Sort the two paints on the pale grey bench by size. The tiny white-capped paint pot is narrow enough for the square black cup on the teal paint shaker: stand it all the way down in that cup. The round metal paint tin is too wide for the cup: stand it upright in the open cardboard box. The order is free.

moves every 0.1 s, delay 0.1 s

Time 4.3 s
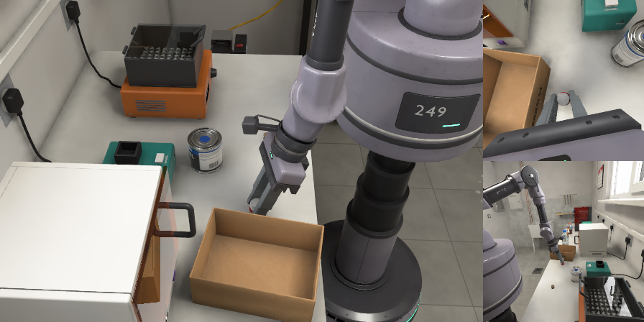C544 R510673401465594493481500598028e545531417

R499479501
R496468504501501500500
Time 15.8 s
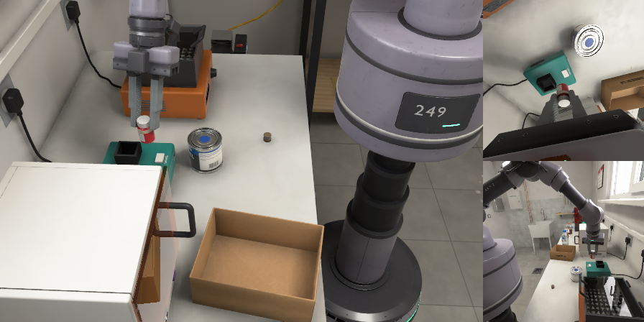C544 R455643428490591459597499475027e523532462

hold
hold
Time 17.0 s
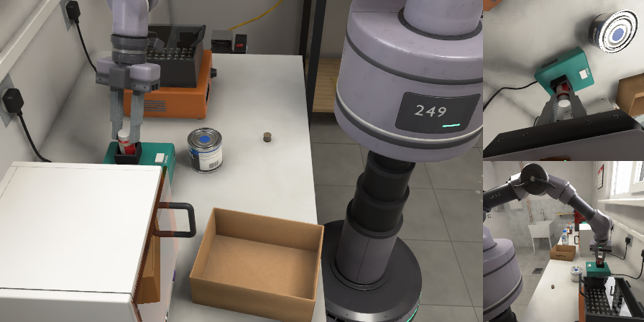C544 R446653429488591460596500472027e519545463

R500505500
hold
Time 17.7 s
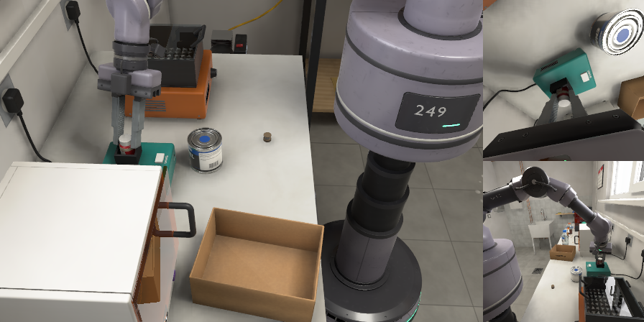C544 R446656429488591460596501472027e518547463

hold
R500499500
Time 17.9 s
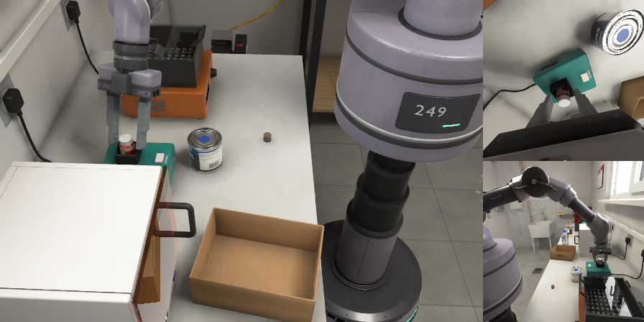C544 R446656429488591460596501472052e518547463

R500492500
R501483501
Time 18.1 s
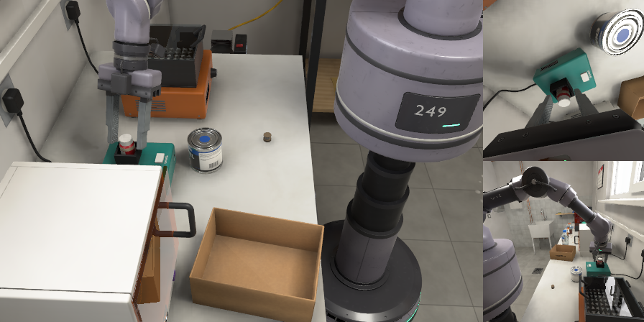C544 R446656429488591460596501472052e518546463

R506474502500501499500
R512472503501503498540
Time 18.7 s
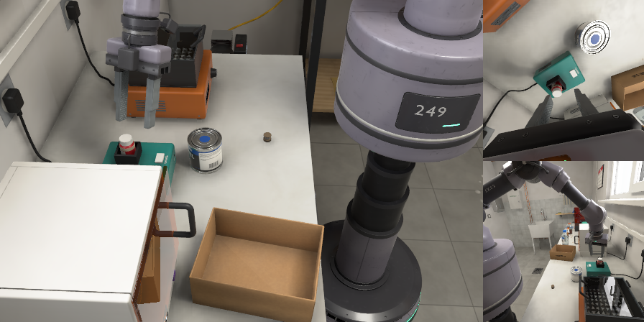C544 R454643432485593467591500458065e526527461

R523498508506516498535
R523499508506517499500
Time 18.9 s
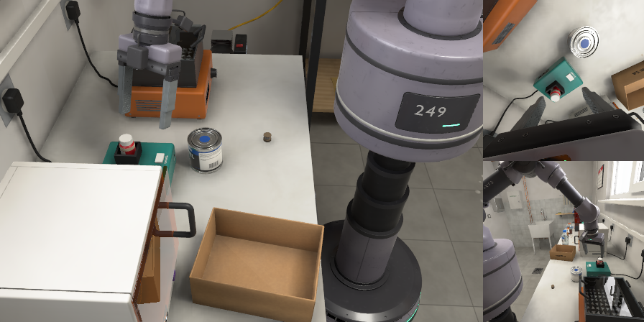C544 R458642433482595473585501447104e529522460

R523500508505517500500
R524500508504517501500
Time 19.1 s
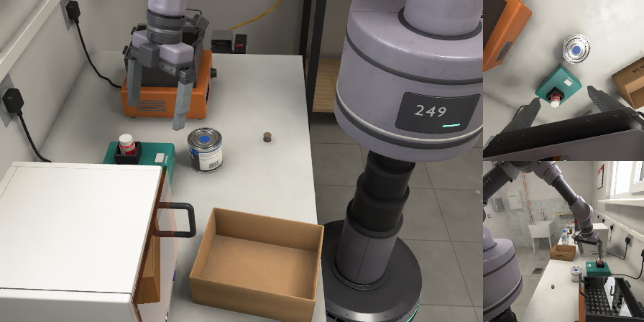C544 R463642435479596480577503436110e532518458

R524501508503517501500
R525502508502517502500
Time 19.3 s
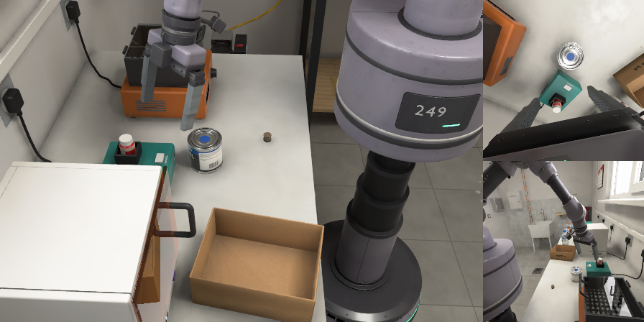C544 R469642437476596485568506427110e536514457

R525504508500517502500
R525507507499517502500
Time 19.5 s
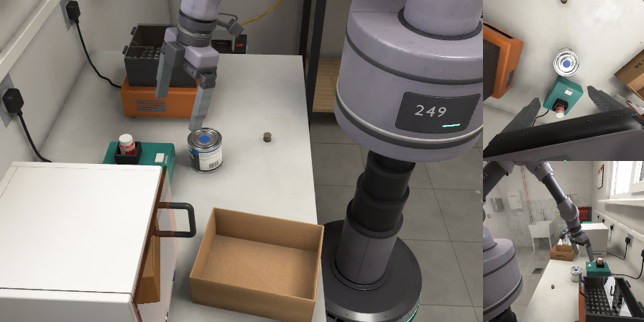C544 R474643439472595489557507418110e538511456

R523511507497517502500
R521514506496517502500
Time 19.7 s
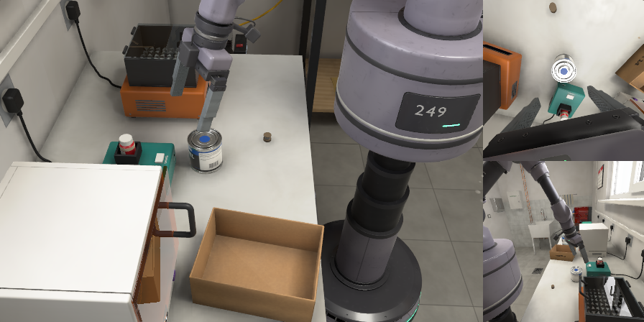C544 R478644440470595491548507413110e539511456

R518518506495515501500
R515522505495513501500
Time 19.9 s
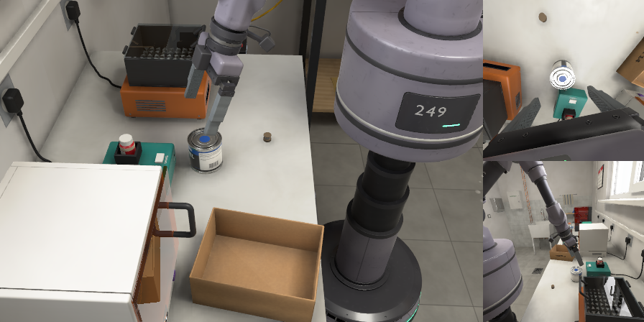C544 R484648442466594492533504406110e538512455

R509521502497508499500
R504517501499503498500
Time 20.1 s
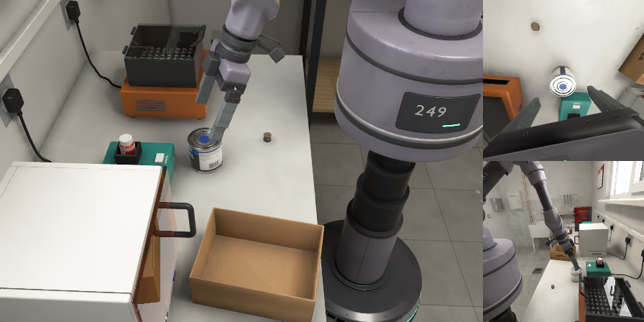C544 R487652443465593492526502404110e537513455

R502510500
hold
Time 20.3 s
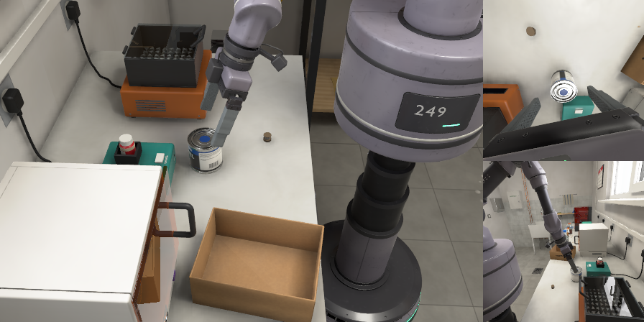C544 R488656443467594492524500403110e534517454

hold
hold
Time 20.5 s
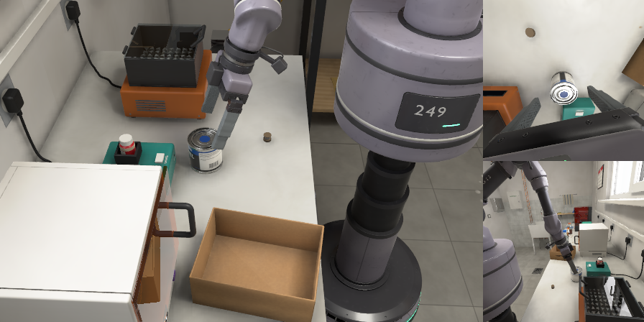C544 R488656443467594492524500403110e534517454

hold
R497507500
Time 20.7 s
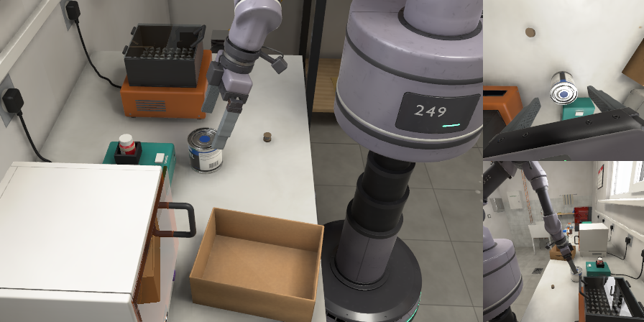C544 R488656443467594492524500403110e534517454

R494515499
R491523497
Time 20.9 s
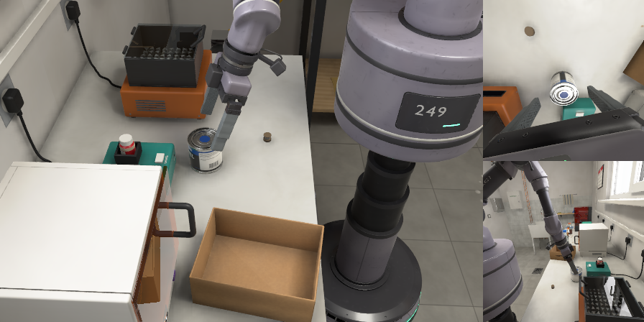C544 R486660442467594492524500403110e532520454

R489528497
R490526498
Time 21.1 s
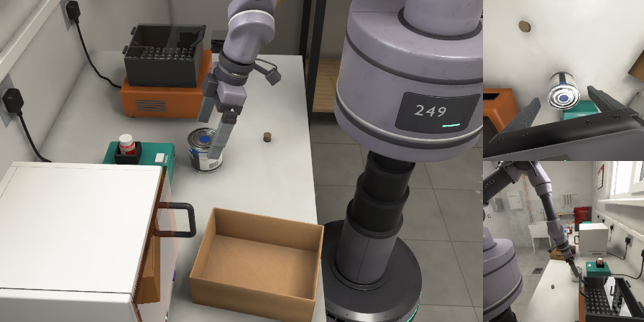C544 R484666442467594492524500403110e529526453

R493520498
R495514499
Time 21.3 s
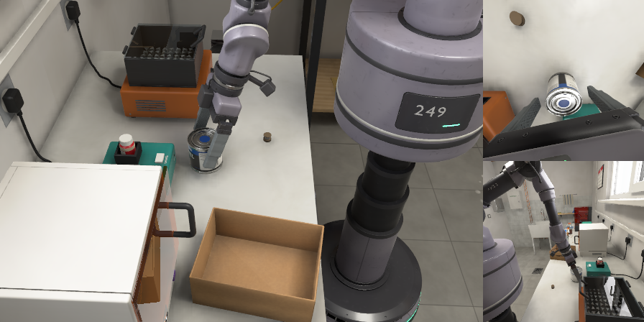C544 R482670441467594492524500403110e527528452

R497511499
hold
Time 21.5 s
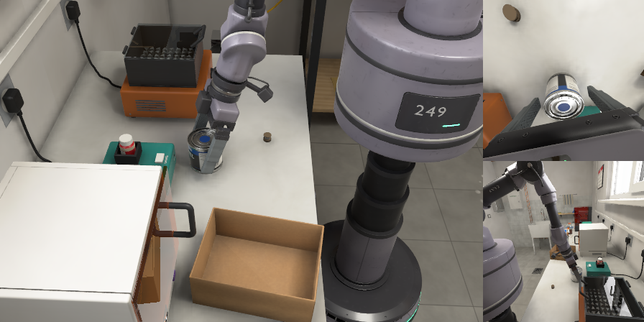C544 R481673441467594492524500403110e525532452

R499501500
hold
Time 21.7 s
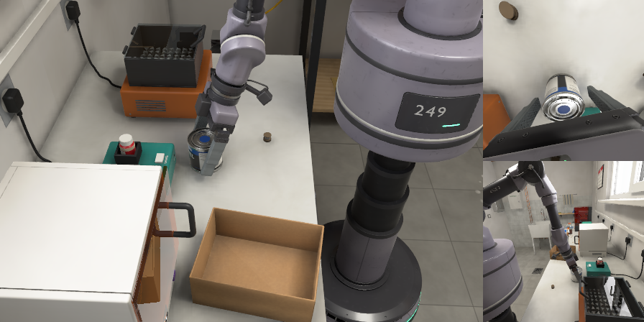C544 R481674441467594492524500403110e525533452

R500500500500500500460
R500500500500500500460
R500500500500500500460
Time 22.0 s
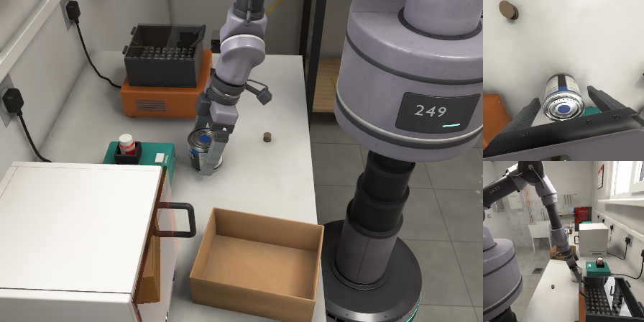C544 R481674441467594492524500403110e525533452

R500500500500500500460
R500500500500500500460
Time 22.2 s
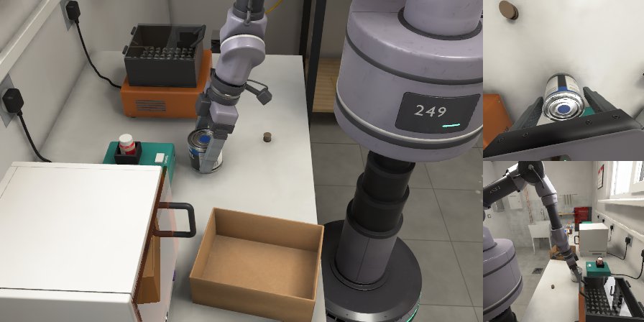C544 R481674441467594492524500403073e525533452

R500500500500500500490
R500500500500500500490
R500500500500500500490
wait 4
R500492500
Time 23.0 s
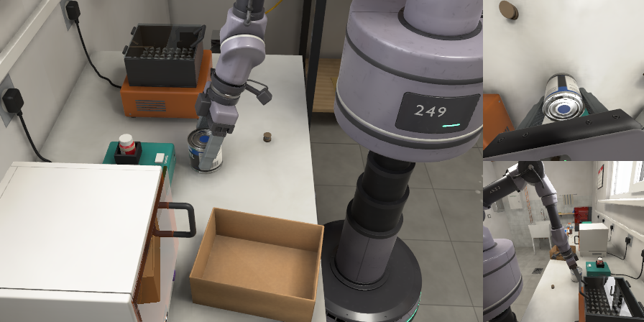C544 R481674441467594492524500403073e525533452

R501482499
R502471495500499500500
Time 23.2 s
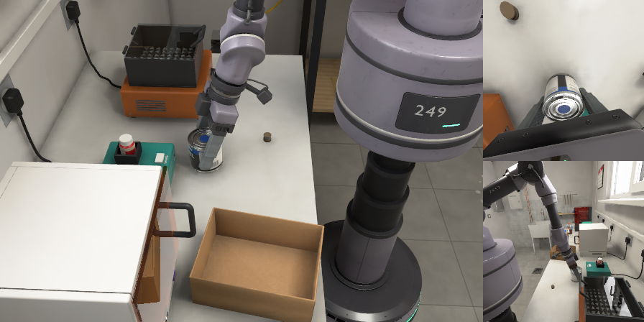C544 R481671441467594492524500403073e527529452

R504462489500497500500
R508461480500495500500
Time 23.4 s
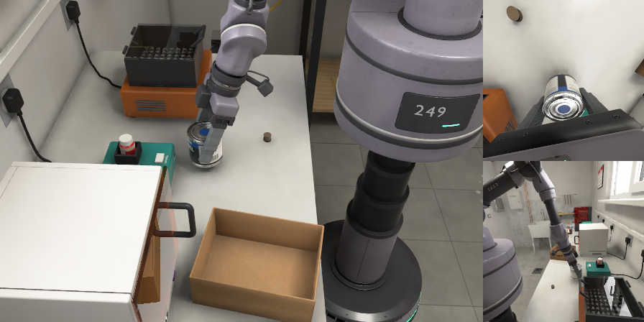C544 R481666440466594492525500403073e528526452

R512465470500493500500
R515473461500490499500
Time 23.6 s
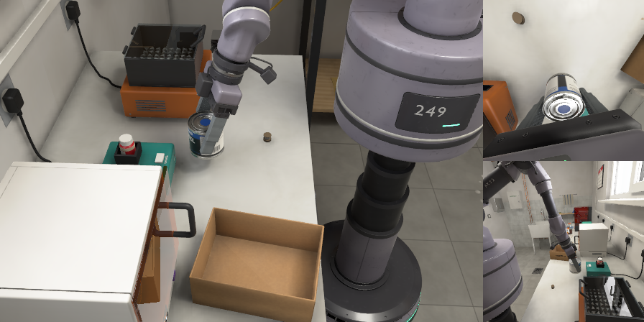C544 R484655434467594490529500404073e536516449

R517481455500489499500
R517488452500489500500
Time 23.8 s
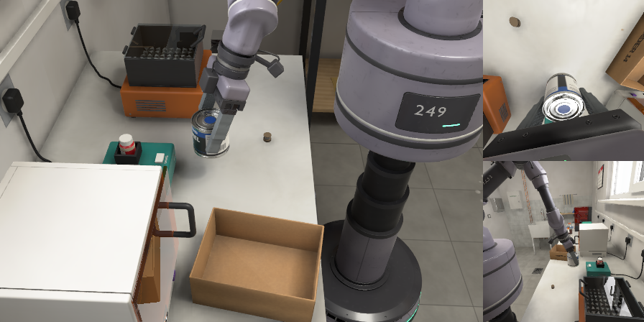C544 R486651428468594488535501406073e538514447

R518492450500488500500
R519495448500488500500
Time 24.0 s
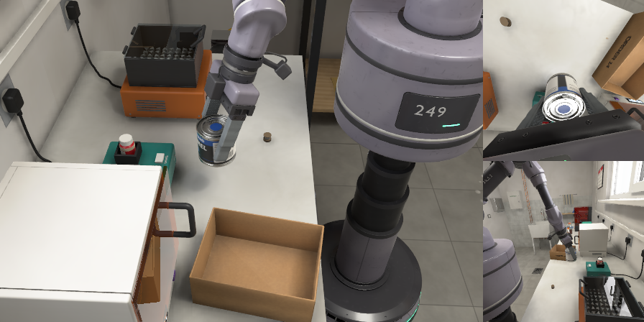C544 R490649419469594486543500410073e542512443

R520497448500488500500
R520498448500488500500
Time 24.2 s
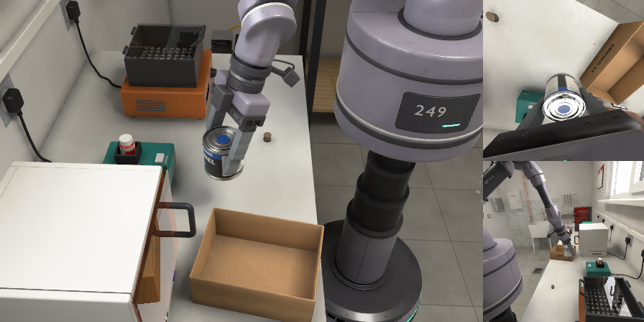C544 R495648405471594482553500415073e546513435

R520498448500489500500
R521499449500489500500
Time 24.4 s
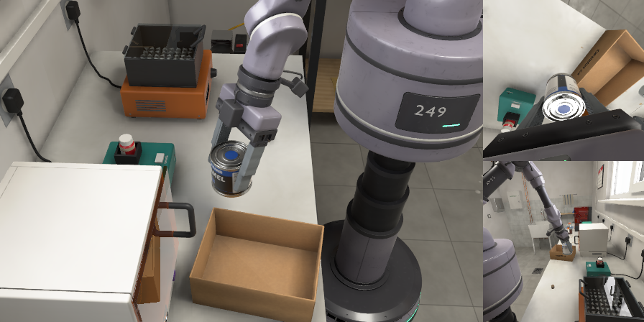C544 R498648397472594480559500419073e547513432

R521500449500490500500
R519500453499491500500
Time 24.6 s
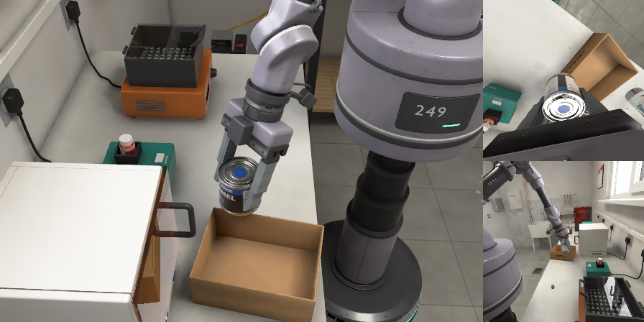C544 R503648384474594478567501425073e552515424

R518500459499491500500
R514499470499493500500
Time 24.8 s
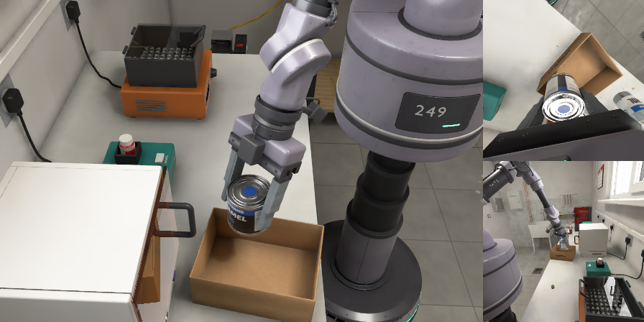C544 R507648374476594476571501430073e554517420

R509499480499496500500
R504499490
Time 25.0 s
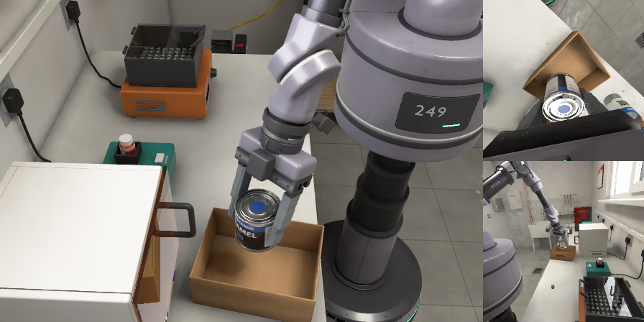C544 R509648368477594475574500433073e555518418

hold
hold
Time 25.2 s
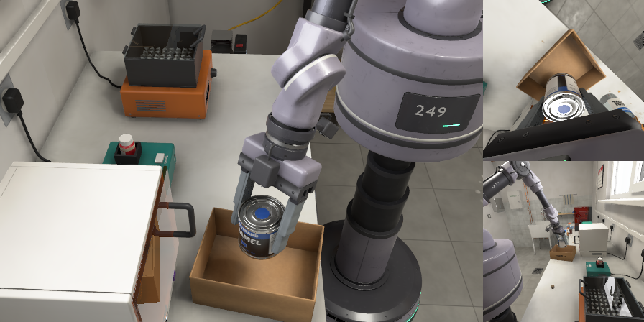C544 R510648367477594474575500434073e555518418

hold
R500507500
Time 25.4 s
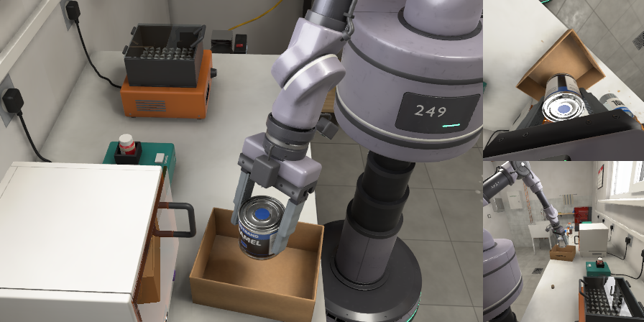C544 R510648367477594474575500434073e555518418

R500515499
R500524499
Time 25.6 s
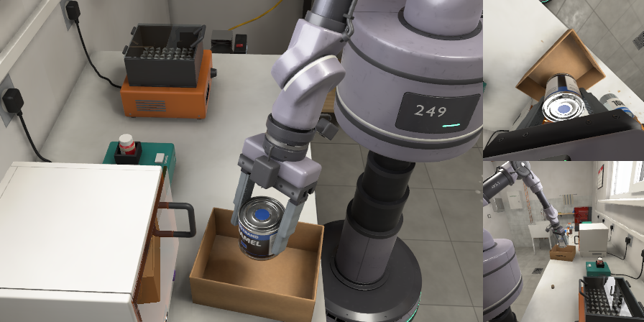C544 R510650367477594474575500434073e554520417

R500532500
R500534500
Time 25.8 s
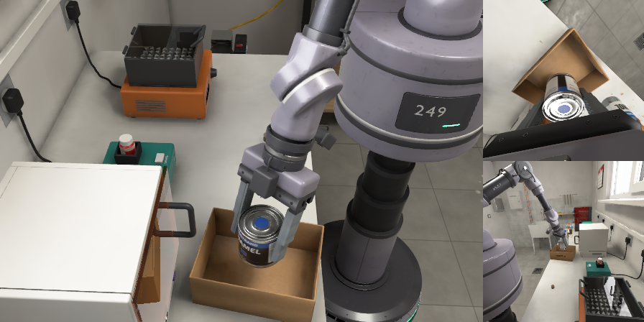C544 R510657366477594475575500434073e552526414

R500531500
R501524501
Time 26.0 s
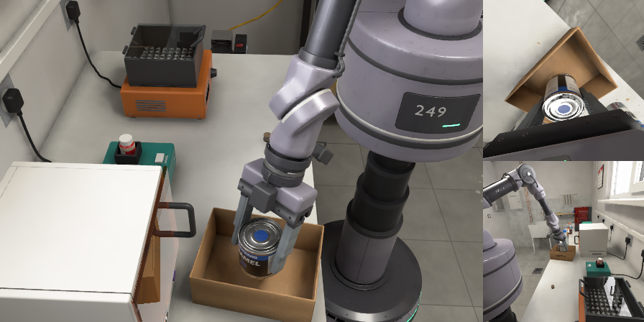C544 R510664366478594475575500434073e550532412

R501516501500499500500
R500511500
